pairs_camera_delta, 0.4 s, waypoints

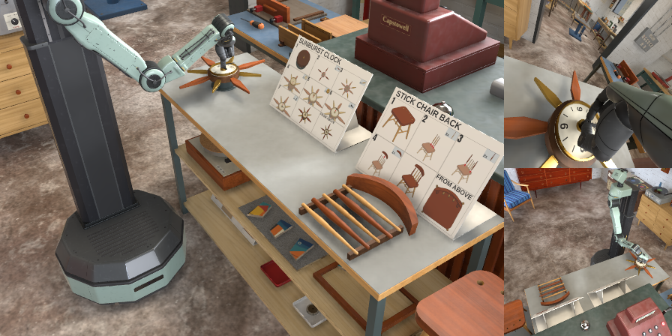R -120 -441 2296, 7 79 61, -4 -60 80, 1, tips 24 41 129, 24 69 130, 8 55 76, -13 51 67. Base. Camera 1105, -5 -80 -60

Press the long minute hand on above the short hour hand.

position x=+0 y=+0 z=+0 rotation rx=-0.1 ry=-0.1 rz=+0.1 grip=-1 thumb thumb_x=+2 thumb_y=+12 thumb_z=-6 index index_x=+3 index_y=-14 index_z=-9 middle middle_x=+0 middle_y=-1 middle_z=+1 ring ring_x=+0 ring_y=-1 ring_z=+0 | base forward=+0 left=+0 turn_left=+0.0
